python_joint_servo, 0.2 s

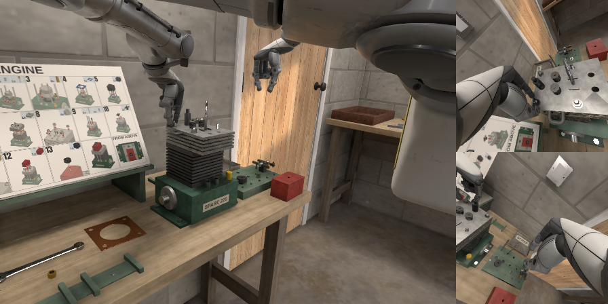R joints 109 81 -108 134 61 -59 87, 593 -247 352, 0 0 -100, 100 -1 0, 11, tips 15 31 134, 16 70 135, 7 47 80, -11 44 71. L joints 90 46 -87 98 87 -41 14, 700 18 256, 0 1 -100, -52 86 0, 11, tips 16 -32 134, 16 -72 136, 7 -47 78, -11 -43 69. Torso joints 691. Base. Camera 42 512 422, 64 -71 -29, -73 -68 6
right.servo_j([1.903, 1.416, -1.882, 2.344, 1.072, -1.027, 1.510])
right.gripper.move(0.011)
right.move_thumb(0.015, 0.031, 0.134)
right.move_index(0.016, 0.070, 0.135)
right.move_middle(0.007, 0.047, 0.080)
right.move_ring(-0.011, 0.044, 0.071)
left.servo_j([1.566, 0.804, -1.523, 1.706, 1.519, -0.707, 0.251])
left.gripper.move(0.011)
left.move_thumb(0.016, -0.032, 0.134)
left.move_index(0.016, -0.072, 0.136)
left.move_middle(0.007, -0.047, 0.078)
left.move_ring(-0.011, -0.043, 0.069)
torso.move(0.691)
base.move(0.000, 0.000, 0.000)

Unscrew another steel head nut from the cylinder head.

right.servo_j([1.904, 1.417, -1.882, 2.345, 1.073, -1.027, 1.510])
right.move_thumb(0.015, 0.032, 0.134)
right.move_index(0.016, 0.069, 0.135)
left.servo_j([1.559, 0.804, -1.509, 1.698, 1.568, -0.704, 0.181])
left.gripper.move(0.000)
left.move_thumb(0.016, -0.041, 0.132)
left.move_index(0.018, -0.059, 0.133)
left.move_middle(0.007, -0.047, 0.075)
left.move_ring(-0.011, -0.044, 0.067)
